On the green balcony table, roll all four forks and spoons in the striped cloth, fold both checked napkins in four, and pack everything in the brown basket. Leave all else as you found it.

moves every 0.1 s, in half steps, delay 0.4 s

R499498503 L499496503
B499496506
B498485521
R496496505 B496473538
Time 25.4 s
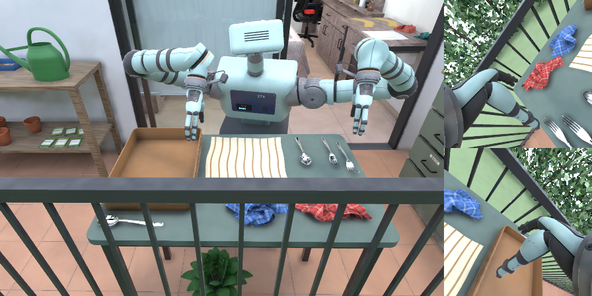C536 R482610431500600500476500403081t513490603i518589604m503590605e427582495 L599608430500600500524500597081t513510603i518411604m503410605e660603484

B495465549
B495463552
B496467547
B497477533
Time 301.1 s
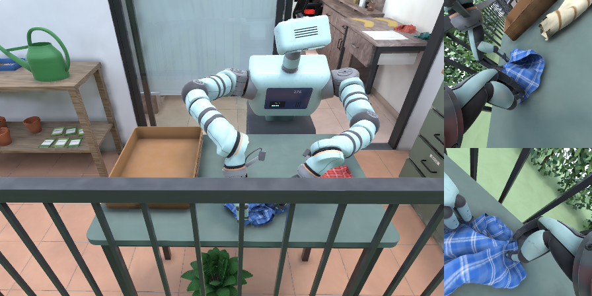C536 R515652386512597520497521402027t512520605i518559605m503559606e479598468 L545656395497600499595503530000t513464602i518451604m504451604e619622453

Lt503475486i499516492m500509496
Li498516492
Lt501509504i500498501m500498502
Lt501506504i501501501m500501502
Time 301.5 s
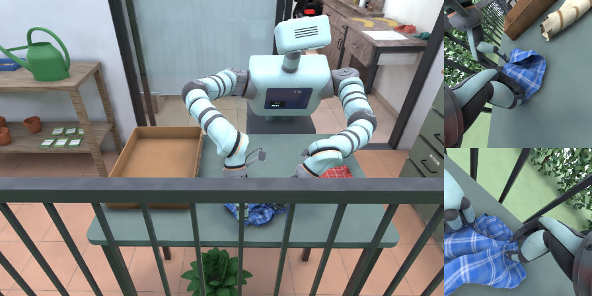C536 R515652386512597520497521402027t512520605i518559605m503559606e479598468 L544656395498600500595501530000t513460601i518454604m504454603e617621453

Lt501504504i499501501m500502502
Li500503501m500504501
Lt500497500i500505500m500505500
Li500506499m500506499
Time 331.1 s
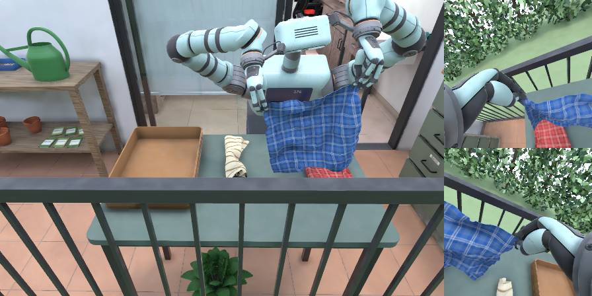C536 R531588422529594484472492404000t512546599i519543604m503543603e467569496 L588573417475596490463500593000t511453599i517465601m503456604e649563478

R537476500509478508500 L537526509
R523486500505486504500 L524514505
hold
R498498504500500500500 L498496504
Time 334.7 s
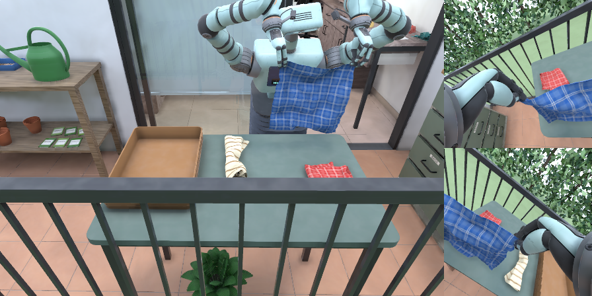C536 R552581484521598499496500400000t512546599i519543604m503543603e489564553 L611581482476597490461500592000t511453599i517465601m503456604e673567543

hold
hold
hold
hold
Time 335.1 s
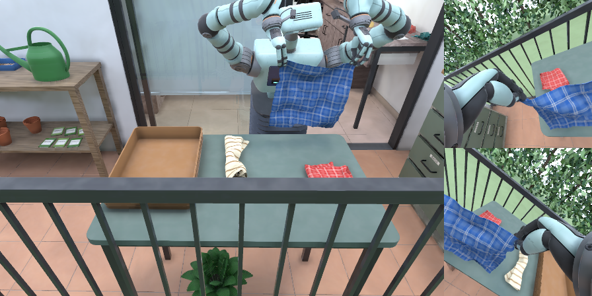C536 R552582484521598499496500400000t512546599i519543604m503543603e489564553 L611582481476597490461500592000t511453599i517465601m503456604e673567543

hold
hold
hold
hold
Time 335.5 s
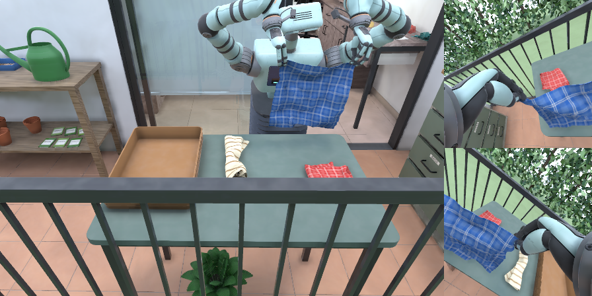C536 R552581484521598499496500400000t512546599i519543604m503543603e489564553 L611581482476597490461500592000t511453599i517465601m503456604e673567543

hold
hold
hold
hold
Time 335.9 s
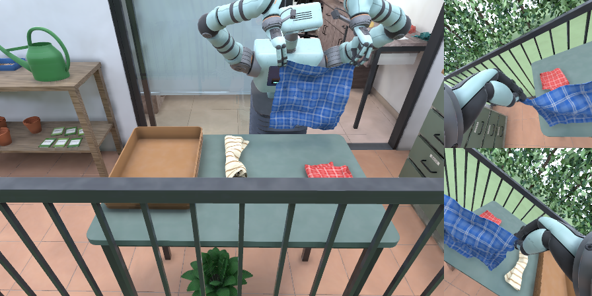C536 R552581484521598499496500400000t512546599i519543604m503543603e489564553 L611581482476597490461500592000t511453599i517465601m503456604e673567543

R492512502 L494512501
R485528502 L488526503
R484530500 L485530502
R486528499 L488528500
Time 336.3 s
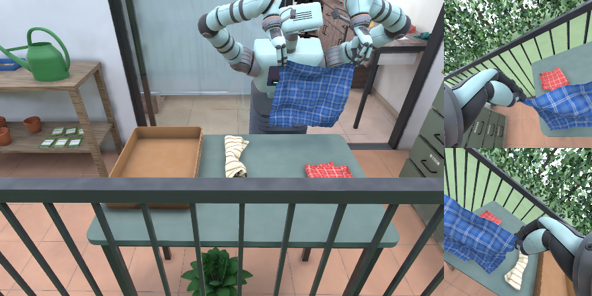C536 R552581484521598499496500400000t512546599i519543604m503543603e489564553 L611581482476597490461500592000t511453599i517465601m503456604e673567543

R490526499 L492526498500502500500
R495524499 L496524498
R497522495 L497522495
R498518489 L500520488500498500500
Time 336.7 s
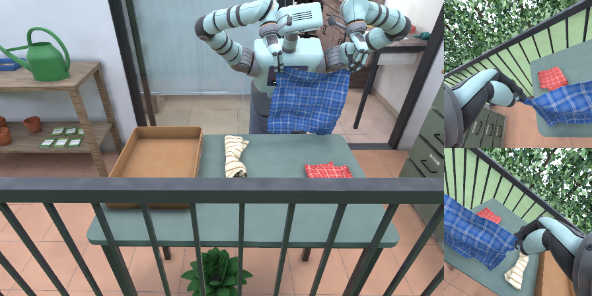C536 R549588484521598499496500400000t512546599i519543604m503543603e485567553 L608588481476597490461500592000t511453599i517465601m503456604e673569541

R499518482 L500518484
R500516477 L499516478498498501500
R499516475 L499516475498496501500
R500520472 L498518473
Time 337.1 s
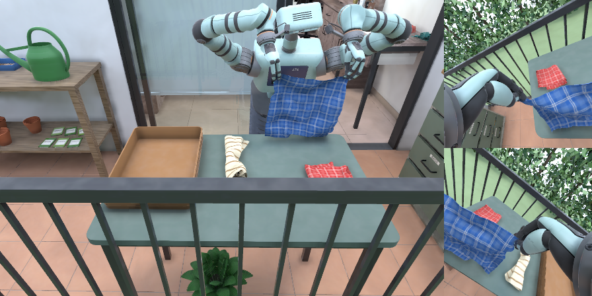C536 R548594482521598499496500400000t512546599i519543604m503543603e484570552 L608594479476597490461500592000t511453599i517465601m503456604e674571539

R499524470498500501500 L499524470500498500500
R498528469 L499526466500496500500
R500530463 L500532463498496501500
R499534459 L499534462
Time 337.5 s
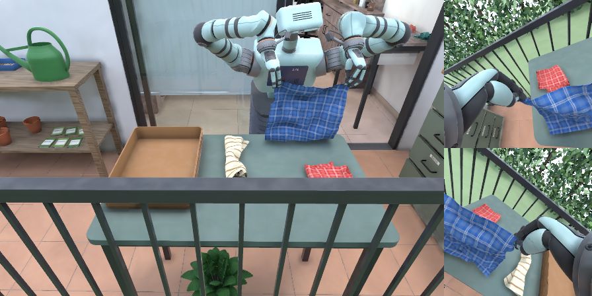C536 R548598476521598500496500400000t512546599i519543604m503543603e485571550 L607598474476596489459500591000t511453599i517465601m503456604e673573537

R498536457 L499536459498496501500
R498536457 L498538457
R498536460 L499536459498496501500
R499536462 L499534462
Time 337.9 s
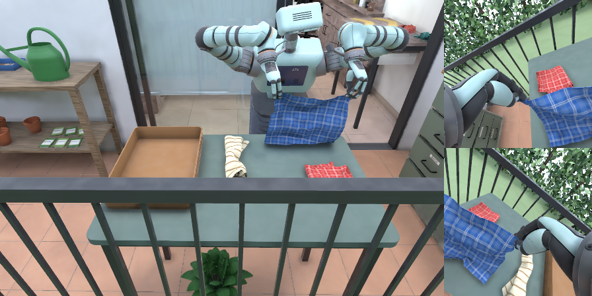C536 R548606467521598499496500400000t512546599i519543604m503543603e487576544 L607606464476596488457500591000t511453599i517465601m503456604e670578532

R498534464 L499534466498496501500
R498532469 L498534469
R499530470 L498530469498496501500
R498530469 L498530469499496503500
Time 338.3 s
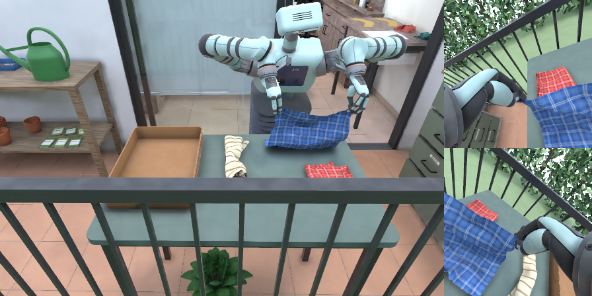C536 R547615457521598499496500400000t512546599i519543604m503543603e491581538 L607615454476596488455500589000t511453599i517465601m503456604e666584527

R498532469 L499532470498496501500
R499530470 L499530470498494501500
R500530472 L500530472
R498530473 L500528472498496501500
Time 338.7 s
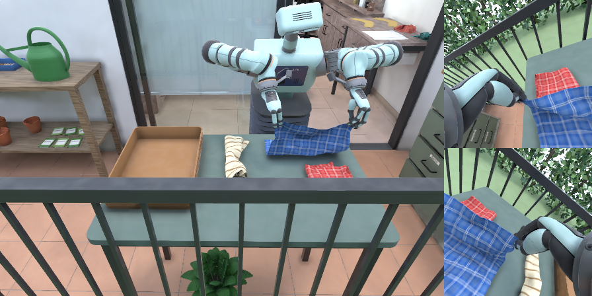C536 R547623449521598499496500400000t512546599i519543604m503543603e494586534 L606623447475596487452500588000t511453599i517465601m503456604e662589523

R499528475 L499528475498496501500
R500526477 L499526478498496501500
R500514488 L500516488
hold
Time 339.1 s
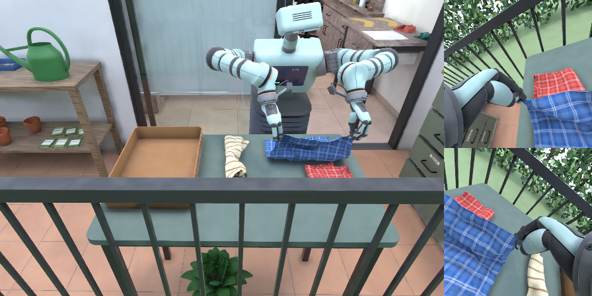C536 R547629443521598499496500400000t512546599i519543604m503543603e497590530 L606629440475596486450500586000t511453599i517465601m503456604e659593521

L500494504
hold
hold
hold
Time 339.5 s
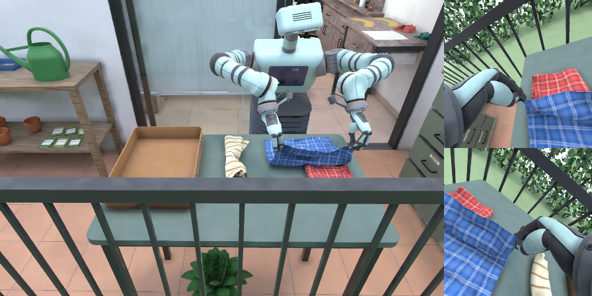C536 R546635438521598499496500400000t512546599i519543604m503543603e500594528 L606635436475596485448500585000t511453599i517465601m503456604e656597519

R499498503 L499498503
L498496504
hold
hold
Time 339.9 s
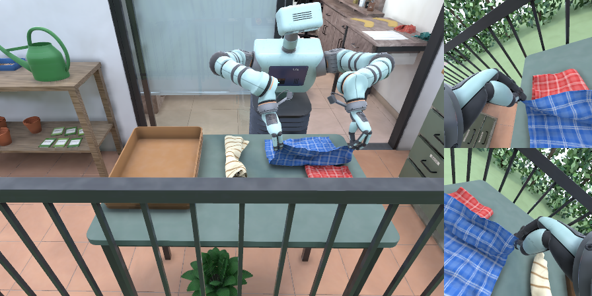C536 R546634439521598499496500400000t512546599i519543604m503543603e500594528 L606634436475596485448500585000t511453599i517465601m503456604e656597519

R499496503
hold
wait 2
R499498510497498499500 L503498512500498500500
R497498515497496499500 L503498521500496500500
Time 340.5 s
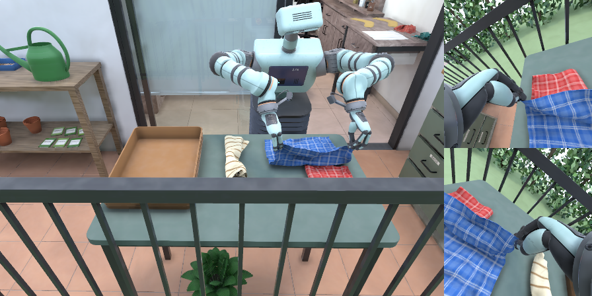C536 R546634438521598499496500400000t512546599i519543604m503543603e500594528 L606634436475596485448500585000t511453599i517465601m503456604e656597519

R498498520496496498500 L502498527500494500500
R498498520496496498500 L502500527500494500500
R498500520496496500500 L502502527500496500500
R499502522495496499500 L503502529500496500500
R500504523496496498500 L503504529501496502500
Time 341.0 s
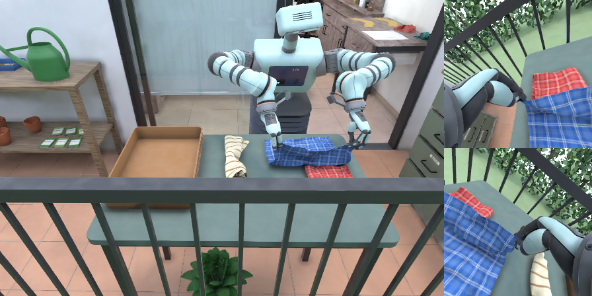C536 R546635440521598498497498400000t512546599i519543604m503543603e496594529 L606635439475596484446500584000t511453599i517465601m503456604e658595520

R501504525496496498500 L501506530501496502500
R502508527495494499500 L502508531500494500500
R503510529495494499500 L501508534500494500500e507494505
R500512528494496497500 L501510534500496500500e506496503
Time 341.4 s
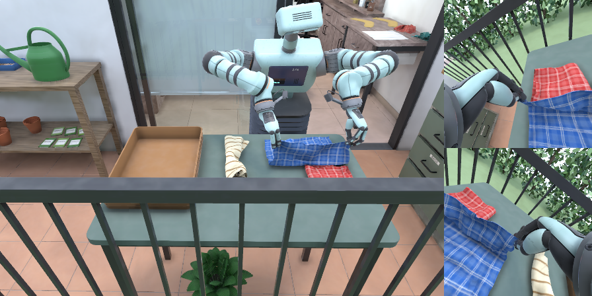C536 R545635444523597495500494400000t512546599i519543604m503543603e491594532 L606636444476595483443500582000t511453599i517465601m503456604e661594521

R500512528494496497500 L501510534500496500500e510496506
R501512530496494498500e483504510 L501514534
R501512530497496499500 L503514533
R501514530497498499500 L503514533
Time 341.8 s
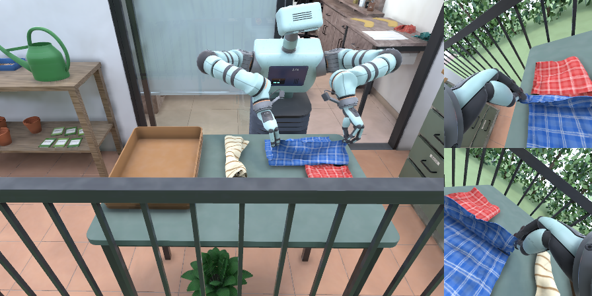C536 R546638449524597491504490401000t512546599i519543604m503543603e485595535 L606638451476595481440500580000t511453599i517465601m503456604e664592523

R502516531497496499500 L501514534
R502516531497496499500 L501514534
R501516530497498499500 L498514533501500502500
R500514528497498499500 L500514532
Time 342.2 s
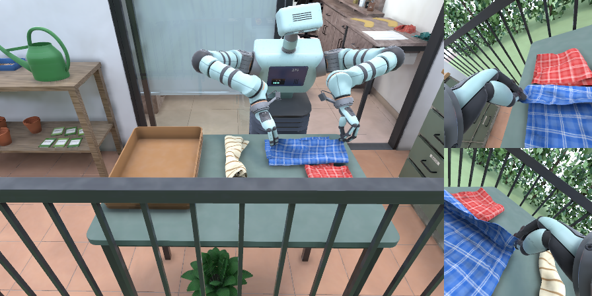C536 R546642455526596488506486401000t512546599i519543604m503543603e481595538 L607642458476595481439501579000t511453599i517465601m503456604e667592524

R500512528497496499500 L501514530
R502512527 L502512527
R502510524 L502510527
R501508522 L502508527
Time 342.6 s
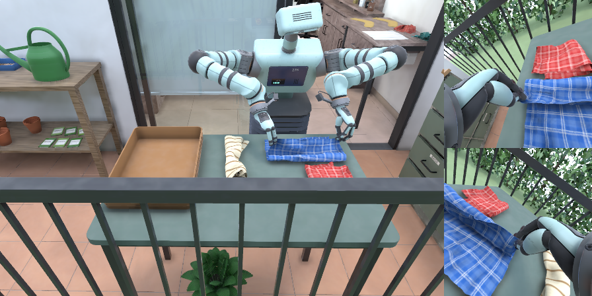C536 R546646461527595487508484402000t512546599i519543604m503543603e477596541 L607646465476595481439500579000t511453599i517465601m503456604e670592525

R501508522 L499508526
R500508521 L501508525
R500508521 L500508523
R500508521 L501506522
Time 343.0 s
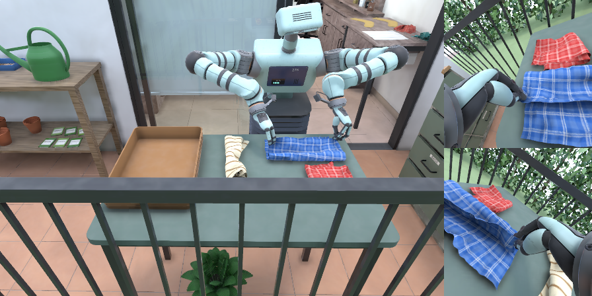C536 R546649467527595486510483402000t512546599i519543604m503543603e474598543 L607649471476595481439500579000t511453599i517465601m503456604e671592526

R501506518 L501506522
R500506516 L500506521
R502504515 L500504516
R502502511 L500500512
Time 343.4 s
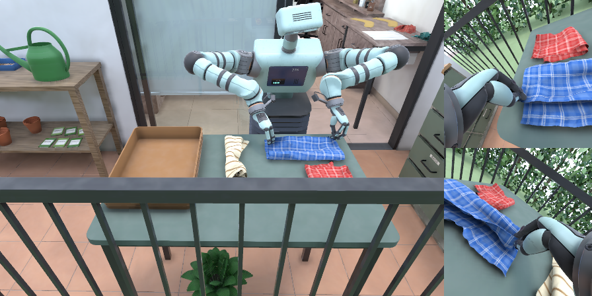C536 R546651471527595486510483402000t512546599i519543604m503543603e472598544 L607652476476595481439500579000t511453599i517465601m503456604e672592526

hold
hold
R501496502
hold
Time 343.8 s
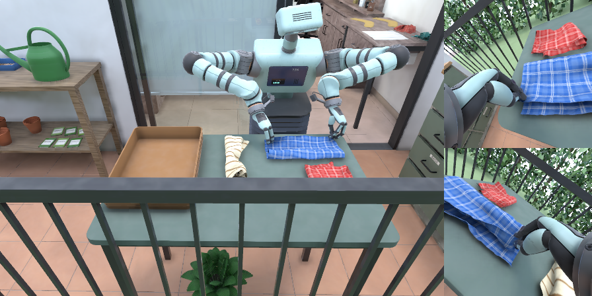C536 R546653474527595486510483402000t512546599i519543604m503543603e471599545 L607653479476595481439500579000t511453599i517465601m503456604e672592526

hold
R501498502 L500498507500502500500
R499500503 L501500513
R500500504 L499500514500502500500
L499500514500504500500
R502498503 L499500514500504500500
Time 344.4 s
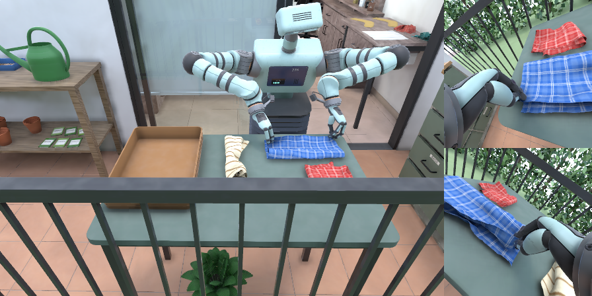C536 R546653474527595486510483402000t512546599i519543604m503543603e472599545 L607653480476595482439500579000t511453599i517465601m503456604e672592526

Ri497483491 L500498512498504501500t505485491
R500498504502500499500t503509495i498488494m500496499 L499498510499504498500t504492496i499504498m501505497
R500498504504500500500t502495502i499497499m500502501 L498498508501504497500t502505502i500495502m501500499
R500496504505500501500t501483505i499506501m500507502 L497496506502506499500t502518505i501486504m501494501
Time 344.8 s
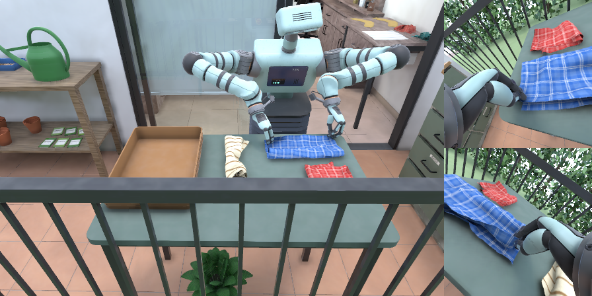C536 R546654474527595486510483402000t512546599i519543604m503543603e471599545 L607654482475595482441500581000t511453599i517465601m503456604e673592527

R501496506505500501500m500505502 L497496506502506499500t502518506i502488504m501496501
R501496506505500501500t501475506i497513502m500509502 L497498506502506499500t504526506i501484504m500491501
R500496507507500500500i497507501m500503501 L497498506500506500500t504527507i501487504m500493501
R500496507507500500500t500490501i499508500m500507500 L500496507500504500500t505536507i501483504m501486501
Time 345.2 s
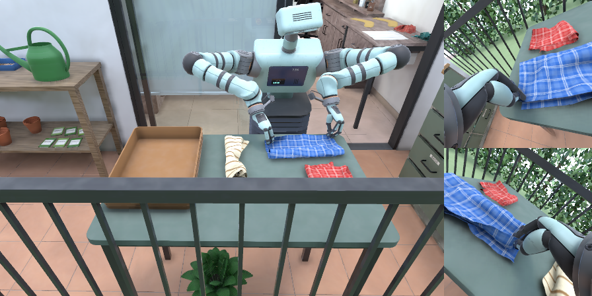C536 R546654475527595488510485402000t512545599i520542604m503544603e472599545 L606654484476595483444500583000t511453599i516464601m503455604e674592527

R500496507504500500500t500500499i500501500m500502500 L500496507501504497500t505536508i501487505m501489502
R501498509505500501500t500498499i501504500m500507500 L499496505501506497500t504522502i500486502m500491500
R499498510507500500500 L500498507502506499500t499500500i500492501m500497500
R498496513 L503498510t498493499m499499500
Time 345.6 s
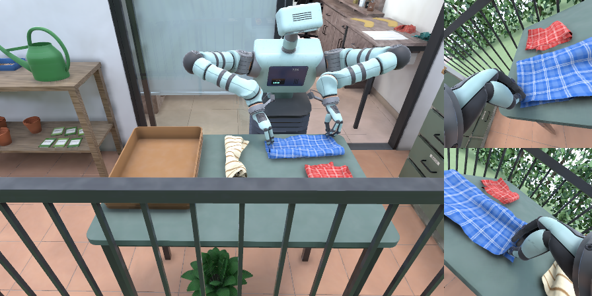C536 R546654476527596493510490401017t513523605i517554606m503552605e472598545 L605654485475596485448500585000t510459599i517461601m503451604e674592527

R498496517 L504496511t498492499m500501500
R496496521 L507494512
R493496525 L510496513m500501500
R495496524 L512496514
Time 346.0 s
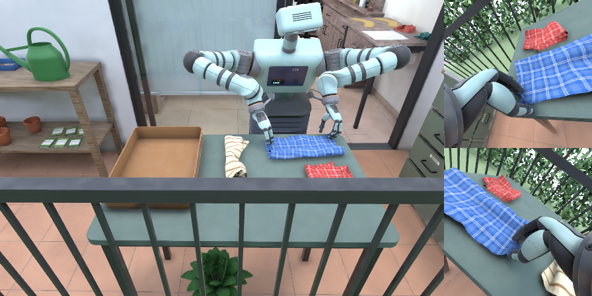C536 R546654478527596497510495401025t513521604i518558606m503558605e472597545 L605654486476596487451500587032t514486605i518443605m504440605e675592528

R494496522t500498501i500502500m500501500 L513494511500502500500t500501500i500498500m500499500
R495492519501502502500 L510490510499508498500m500498500
R496486516502504503500t500498500i500503500m500502500 L509484508500516496500t500502500i500498500m500497500
R496476516503504505500t500498500m500503500 L509476508501518495500t500502500i500498500
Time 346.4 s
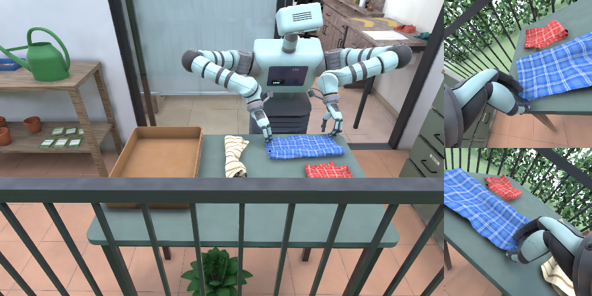C536 R545654481527596497510494401026t513520604i518558606m503559605e470597547 L606654488476596487451500587027t513481604i518441606m504441605e676592528

R496470516505504504500t500499500m500501500 L509470508502518496500t500502500m500498500
R495464515504502502500t500497500i500503500m500503500e504480507 L508464509502520496500t500503500i500497500m500497500
R494458513502502503500t500498500i500502500m500501500e503476510 L507458508502520496500m500498500
R494452513503504505500t500496500i500504500m500504500 L508452507502518496500t500504500i500497500m500497500
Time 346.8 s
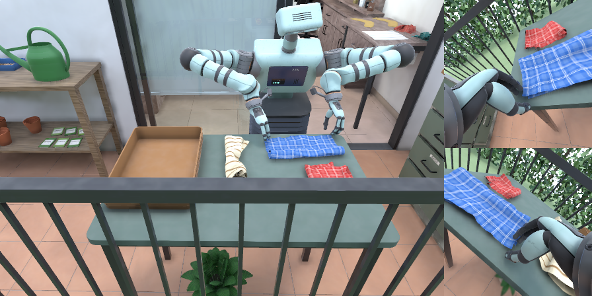C536 R543652486525597498508496400030t512518605i518561606m503560605e468595550 L609652490477597489458501591030t513482604i518439606m504439605e681591532

R494452510505504504500 L507454505501518497500
R497468506 L505470504
hold
hold
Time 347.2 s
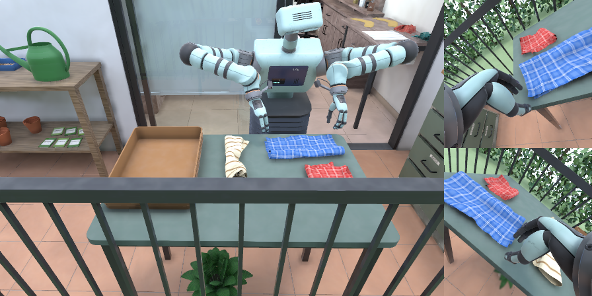C536 R542644489522598500506498400035t512516605i518563606m503563605e468590553 L611644492479597494472500596036t513484604i518436606m503436605e686589537

hold
L499498503499500498500 B501499500
B507493500
B517482500
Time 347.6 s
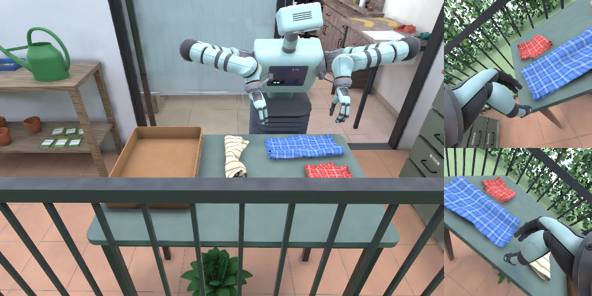C536 R541639490521598501504500400040t512513605i518566606m503566605e468588554 L612639492479598495478500598040t512487604i518435606m503435605e688588539

B525473500
L489500493 B528470500
B525474500
B516483501
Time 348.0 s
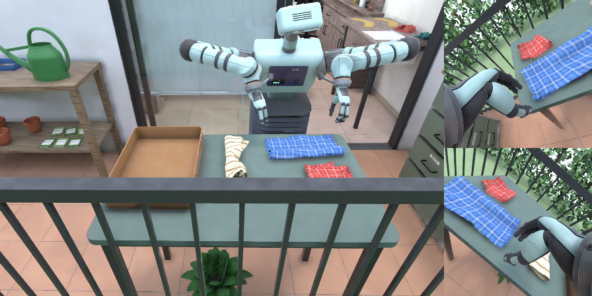C536 R540638488520598500504500400040t512513605i518566606m503566605e464588550 L611639491479598494478501598040t512487604i518435606m503435605e683588535

hold
hold
hold
hold
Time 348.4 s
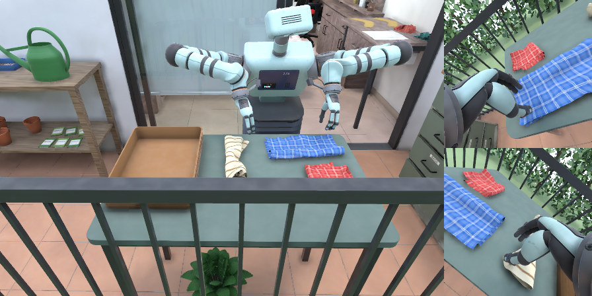C536 R525640475522598502504501400040t512513605i518566606m503566605e453588541 L596640478481598495478500598040t512487604i518435606m503435605e672588526

hold
hold
hold
hold
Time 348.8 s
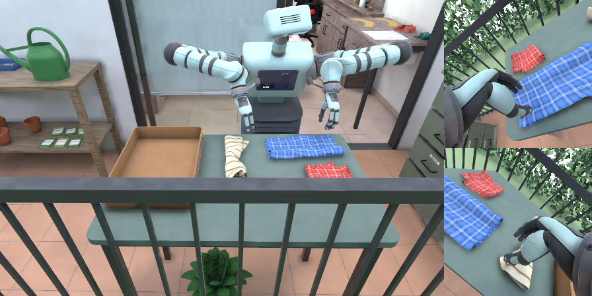C536 R527638477521598500505500400040t512513605i518566606m503566605e453588541 L598638480480598494478501598040t512487604i518435606m503435605e672588526

hold
hold
R503498505498510497500 L491496492499514498500i500499500m500499500
R509496511493522492500t500501500i500499500m500499500 L481494483498528497500t500501500
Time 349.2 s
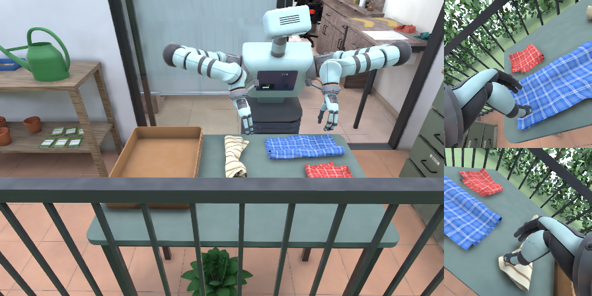C536 R526639476521598501504500400040t512513605i518566606m503566605e453588541 L597639479480598495478501598040t512487604i518435606m503435605e672588526

R512494514492524493500 L478492482496532498500
R512494514493524492500 L478494482496530498500t500501500i500499500m500499500
R512494514493526492500 L477494483498530497500
R511496512493526492500 L476494482498532497500t500501500i500498500m500499500
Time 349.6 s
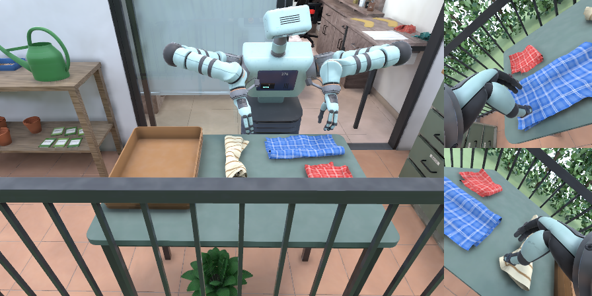C536 R527639477523597498499499400040t512513605i518566606m503566605e453588541 L595639478481598496485501599040t512487604i518435606m503434605e672589525

R511496512493524492500 L475494484496532498500
R512496514493524492500i500499500m500499500 L476496486496532498500t500502500m500499500
R512496514493524492500 L475496484496530498500
R512496514492524493500t500501500 L473496485498530497500i500499500m500499500
